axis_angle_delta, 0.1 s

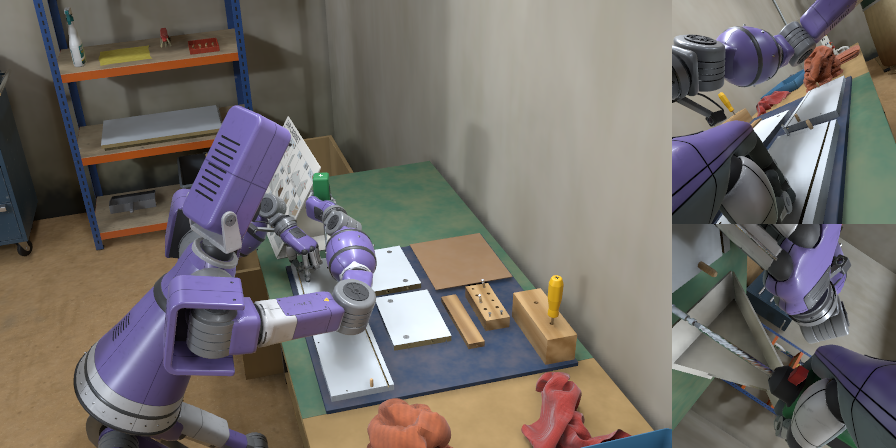R 423 399 1031, 49 87 -7, -87 49 -3, 0, tips 15 44 120, 21 56 120, 3 47 120, -12 53 119. L 328 267 879, 11 -33 -94, -52 78 -34, 0, tips 21 -44 80, 17 -47 124, 6 -44 74, -10 -40 66. Base. Camera 135 -1438 1999, 14 86 -49, 98 -20 -6

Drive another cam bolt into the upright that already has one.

right position: 0.2 -0.1 -0.2; rotation: -0.69 0.73 0.01 0.3; thumb: 0.2 3.4 -2.1; index: -0.1 -1.5 -0.6; middle: 0.2 -0.7 -0.3; ring: 0.0 -0.2 -0.1
left position: 0.1 -0.2 -0.8; rotation: 0.58 0.80 0.15 0.5; thumb: 0.0 0.1 0.0; index: -0.2 -1.1 0.3; middle: 0.0 0.0 0.0; ring: 0.0 0.0 0.0
base: 0.0 0.0 0.0
